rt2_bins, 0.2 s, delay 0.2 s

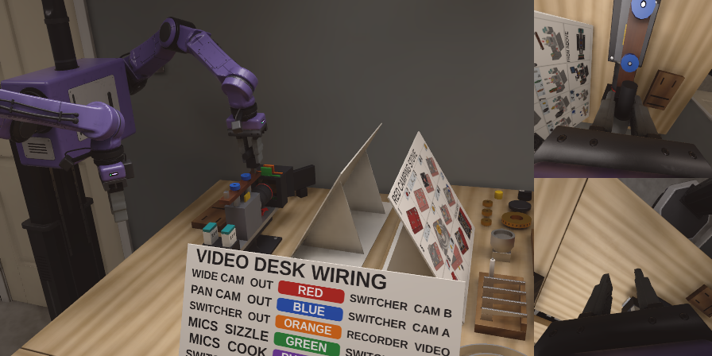R 430 -340 250, 0 -1 -100, -71 70 -1, 38. L 591 41 254, 1 14 -99, -100 0 -1, 28. Base. Camera 1198 -1226 755, -38 85 -37, 92 38 -8

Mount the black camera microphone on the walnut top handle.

0 128 128 128 128 128 128 151 129 128 128 128 128 128 206 128 128 128
